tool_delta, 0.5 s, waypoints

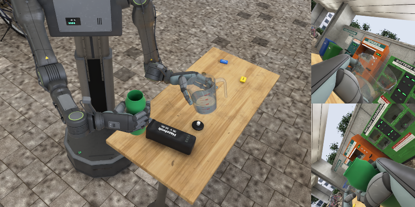R -3 699 697, 61 0 80, 80 0 -61, 19, tips 19 35 145, 25 75 147, 5 67 147, -14 74 143, -33 103 129. L 248 768 830, 52 25 -81, -84 29 -45, 107, tips 15 4 148, 25 -124 148, 4 -119 149, -16 -115 145, -34 -116 126. Camera 1042, 5 71 70, 100 -6 0

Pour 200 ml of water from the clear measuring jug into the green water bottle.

R500500500500500500485t502536487i499488497m500492497r500494499l500500500 L608564527489515521485t503449498i500533505m501518500r501508501l500500500
